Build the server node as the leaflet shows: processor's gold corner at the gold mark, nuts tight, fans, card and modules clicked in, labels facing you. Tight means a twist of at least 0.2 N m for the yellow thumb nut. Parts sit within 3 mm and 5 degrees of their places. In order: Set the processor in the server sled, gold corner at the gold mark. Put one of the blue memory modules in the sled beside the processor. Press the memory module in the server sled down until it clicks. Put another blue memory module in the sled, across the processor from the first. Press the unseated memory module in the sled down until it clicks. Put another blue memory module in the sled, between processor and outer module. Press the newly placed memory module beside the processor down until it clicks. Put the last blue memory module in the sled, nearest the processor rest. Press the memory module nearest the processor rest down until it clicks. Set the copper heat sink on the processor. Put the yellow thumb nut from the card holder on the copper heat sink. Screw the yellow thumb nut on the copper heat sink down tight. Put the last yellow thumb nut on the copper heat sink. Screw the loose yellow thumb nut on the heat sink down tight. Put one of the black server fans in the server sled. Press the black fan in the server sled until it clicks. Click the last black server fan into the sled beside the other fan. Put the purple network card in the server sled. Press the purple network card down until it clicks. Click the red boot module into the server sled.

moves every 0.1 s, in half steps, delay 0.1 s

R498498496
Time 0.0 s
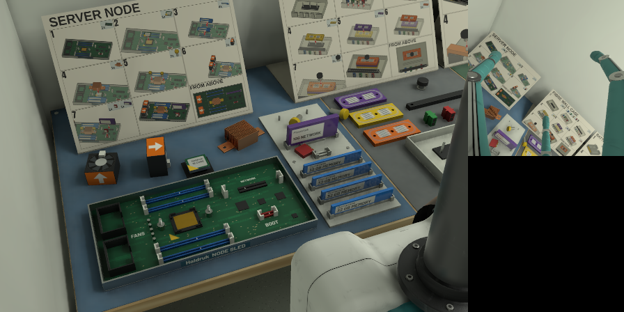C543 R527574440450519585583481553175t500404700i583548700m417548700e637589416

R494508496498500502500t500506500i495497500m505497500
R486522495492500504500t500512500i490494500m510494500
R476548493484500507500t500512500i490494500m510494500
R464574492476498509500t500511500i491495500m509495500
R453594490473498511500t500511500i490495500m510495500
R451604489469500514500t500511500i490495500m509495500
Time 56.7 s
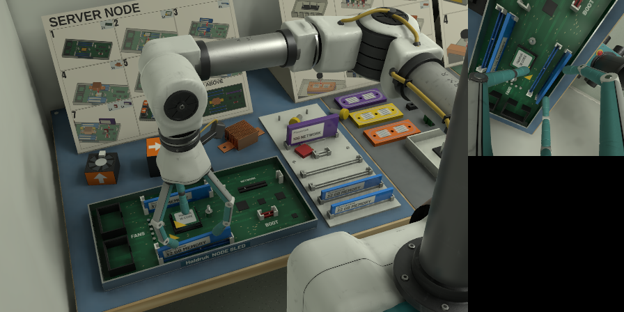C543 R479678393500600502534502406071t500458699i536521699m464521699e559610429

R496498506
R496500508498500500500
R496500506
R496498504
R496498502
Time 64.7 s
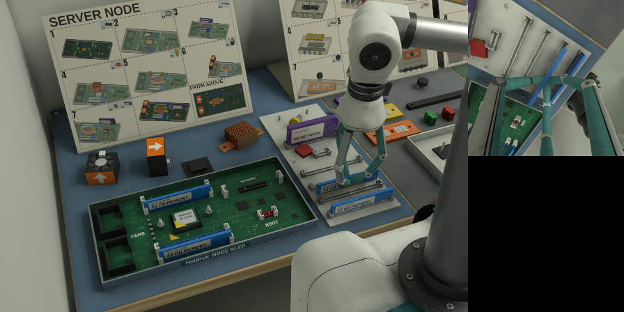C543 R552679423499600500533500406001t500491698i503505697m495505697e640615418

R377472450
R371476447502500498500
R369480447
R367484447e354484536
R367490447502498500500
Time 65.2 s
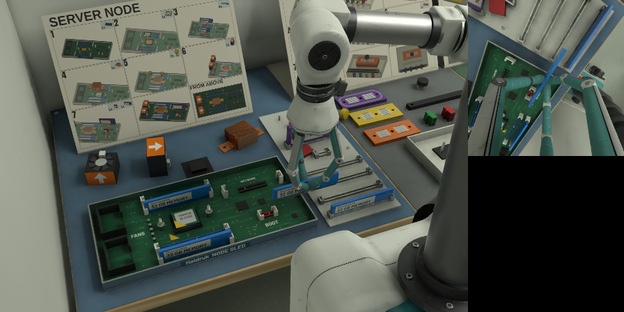C543 R528674414501600500533500406001t500491698i503505697m495505697e614612430

R367492447
R367496445502498500500
R367500445
R369506445502500498500
R369510447
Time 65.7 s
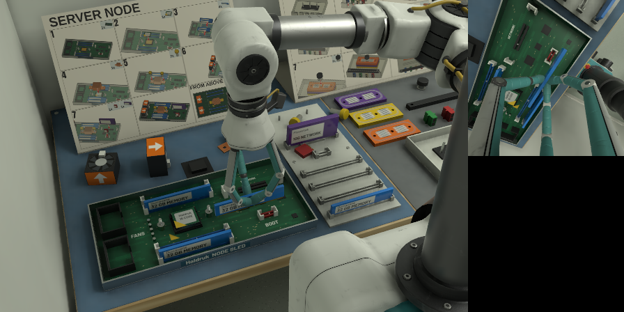C543 R502673404502600501534500406001t500491698i503505697m495505697e583610433

R377514448
R404522459
R436528471
R467524486
hold
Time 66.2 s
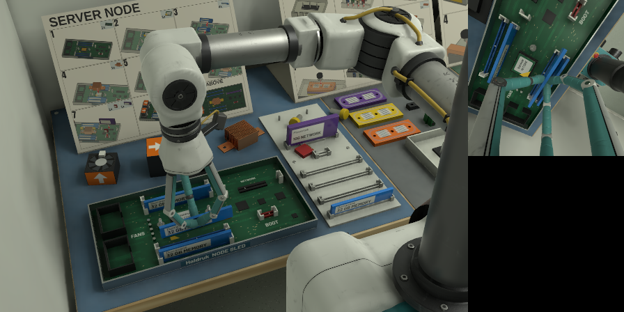C543 R480677395503600502534500406001t500491698i503505697m495505697e559611429

hold
hold
hold
R500498496502500502500
hold
R500500496504500504500
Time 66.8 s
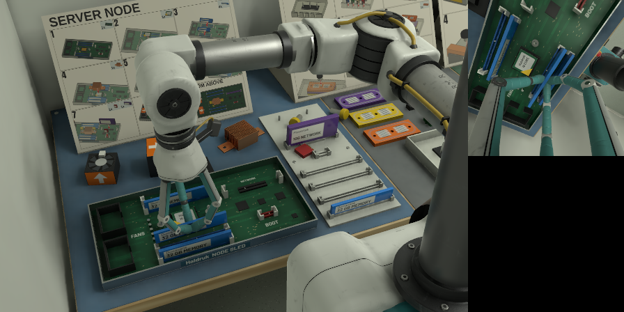C543 R478678395502600502534501406001t500491698i503505697m495505697e558612429

R500500498504500506500
R500504498504500506500
R500508498504500506500
R500512498
R500516498
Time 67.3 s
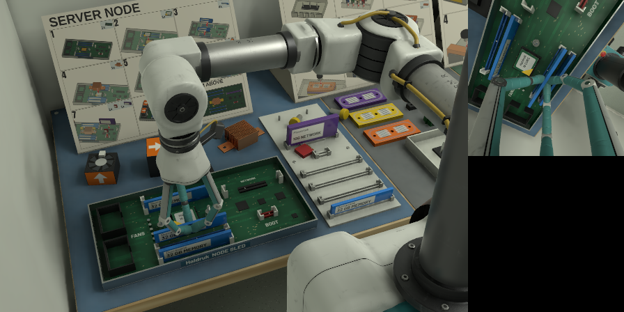C543 R478679395499600505533505406001t500491698i503505697m495505697e559612429

R498518498
R498520498
R498518496
R498516496
hold
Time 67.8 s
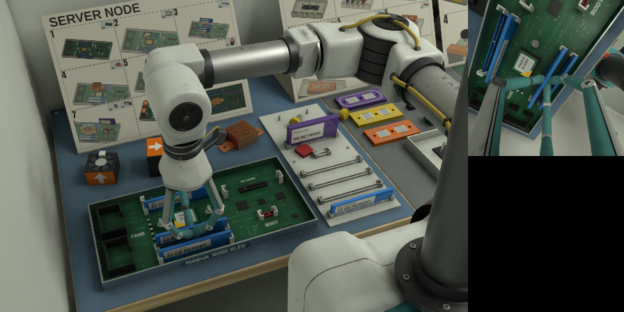C543 R478682395498600505533506406001t500491698i504505697m496505697e559613429

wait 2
R498502496
R498498496
hold
R498496496t500515494i484489492m515489492
Rt500505499i494496498m505496498
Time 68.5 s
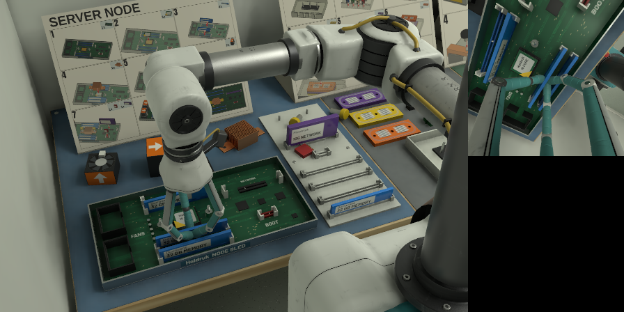C543 R478683395498600505533506406001t500491698i503505697m496505697e559614429

R496496498t500499500i501500500m499500500
Rt500499500i501501500m499501500
Rt500499500i501501500m499501500
Rt500498500i501501500m498501500
Rt500494500i506503500m494502500
Rt500493500i510503500m491503501
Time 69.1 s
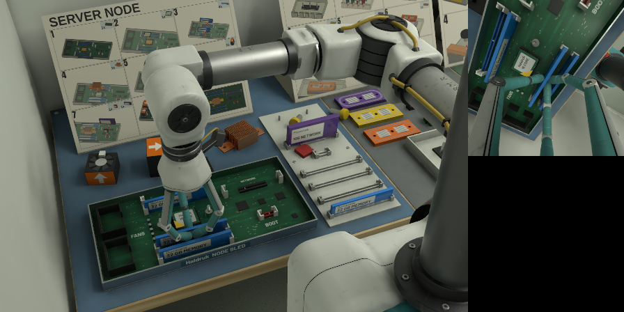C543 R478683395498600505534505406007t500489698i506507698m494507698e559614429

Ri509502501
Rt500497501m495501502
Ri502500501
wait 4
R500498500
hold
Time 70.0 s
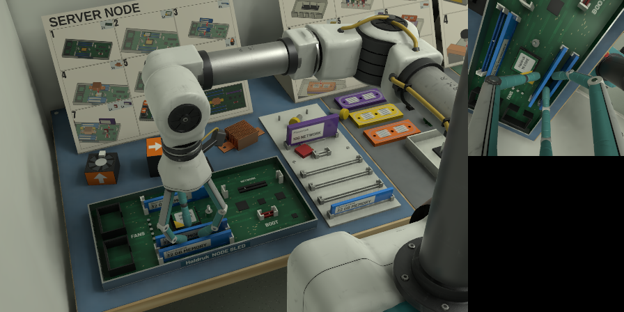C543 R478683395498600505534505406025t500481699i516509699m484509700e559614429

R498498500
hold
hold
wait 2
R500488498
R500478498
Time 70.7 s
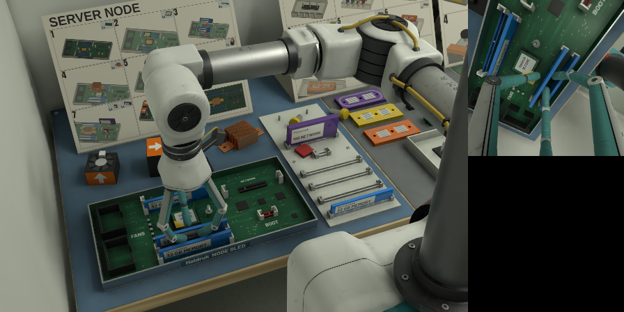C543 R478683396498600505534505406025t500481699i516509699m484509700e559614429

R500470498
R498470498t500497500i503502500m497502500
R498478500t500491500i508505500m492504500
R496486500t500486500i512507500m488507500
R496494504498500498500t500484500i514508500m486508500
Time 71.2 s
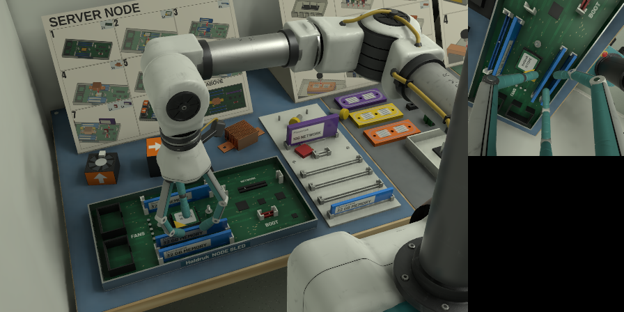C543 R478678396498600505534505406038t500474699i521513699m478512700e559611429

R496498506t500486500i513507500m487508500
R494500508496500498500
R495500510
R495500510
R495500510498500498500
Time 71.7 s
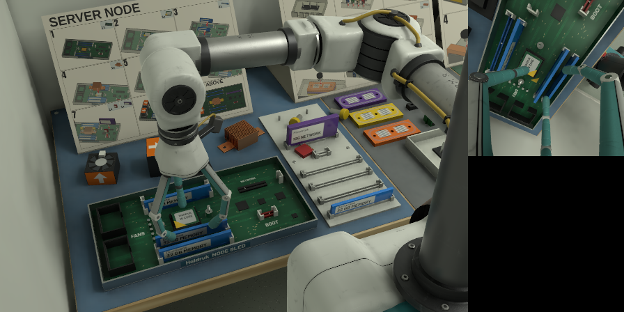C543 R477678398499600503534503406071t500458699i536521699m464521700e559611429

R495500510
R495500510498500498500
R495500510498500498500
R494500508
R496498506498500500500
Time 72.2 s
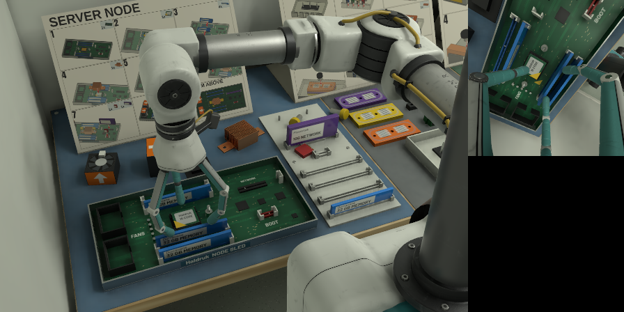C543 R476678400500600501534501406071t500458699i536521699m464521700e559612429

R496498504498500500500
R498498502
hold
hold
hold
R498504498
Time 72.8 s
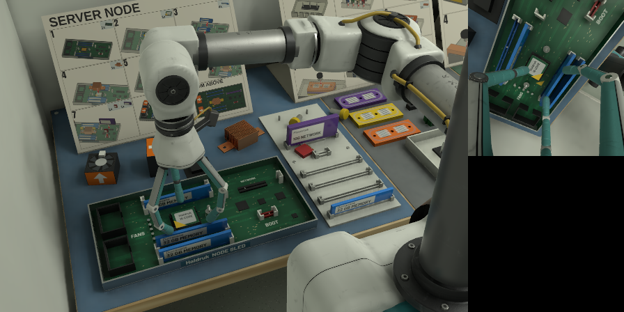C543 R476678401500600500534500406071t500458699i536521699m464521700e560612429

R498508500
R498514498
R498518498
R500524498500502498500
R500528500
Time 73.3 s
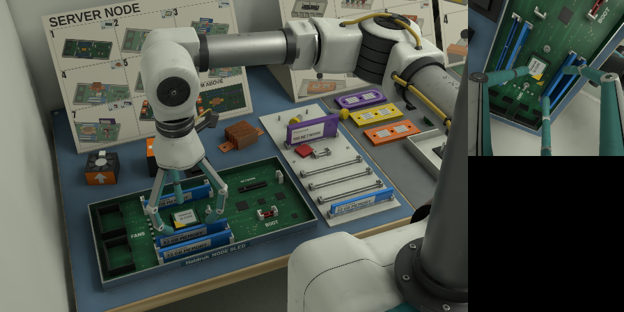C543 R476679401499600500534500406071t500458699i536521699m464521698e560613429

R500532500m498501502
R500536500
R500536500i502501502
R500532500
Ri502502503
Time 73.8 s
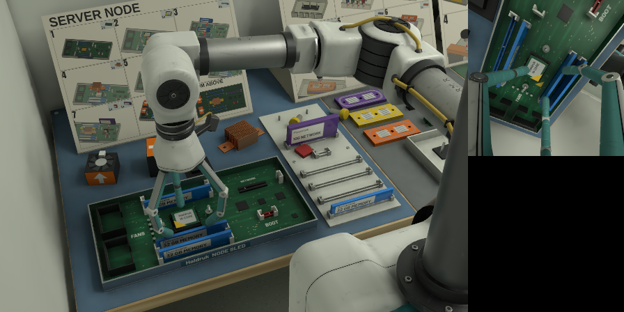C543 R476681401500600498533498406070t500458699i536520698m464520698e560614429

Rm498502503
R500532500i502503504
hold
Ri503503504
Ri503504504m498502503
R500528500
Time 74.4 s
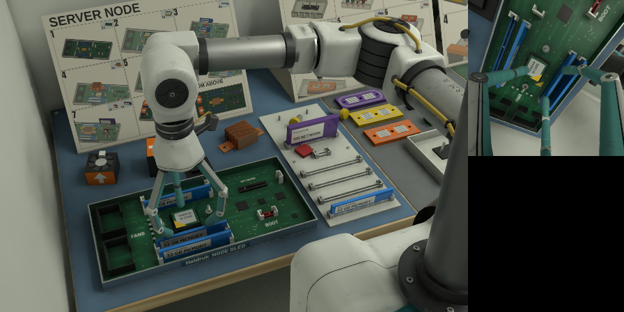C543 R476681401501600498533498406070t500458699i536520698m464520698e559615429

R500518498m498503504
R500502498i504504504
R502482496i504504503m497503503
R514468497i504504502
R532456500
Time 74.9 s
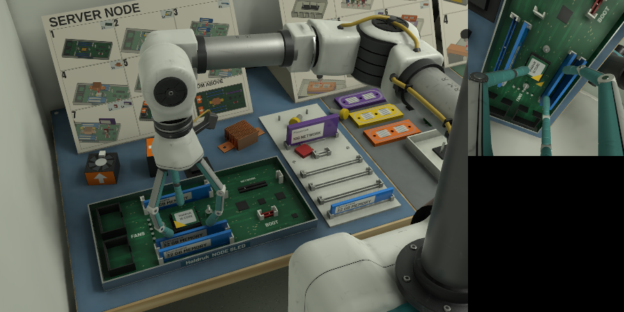C543 R476679401501600499533498406074t500458699i538523702m463522702e559614429

R560454505t500506500i491494498m508495498
R593466511t500511500i488492498m512492498
R617478518t500512500i488492498m512492498
R631484521t500512500i489493499m512493499
R635488521t500502500i496497499m504498499
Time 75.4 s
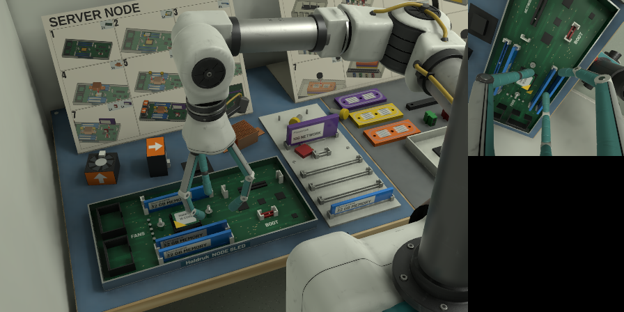C543 R491672403500600500533500406049t500470699i527516700m473515700e572610432

R637492521t500509498i487492497m512493497
R637492521t500504500i497498500m503498500
R637494521t500505499i494497499m506496499
R637494521t500512497i486492495m514492495e653500474
R637494521t500501500i498499500m502499500
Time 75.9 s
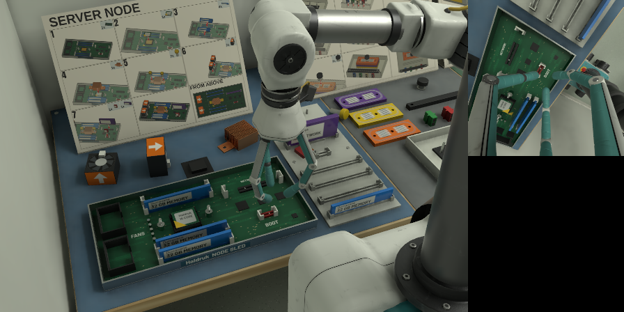C543 R519671408500600500533500406027t500478698i517510698m484509698e600611433

R637494523t500497502i505503502m494503502
R637496521m490506504
R633500521
R625504517
R603512515
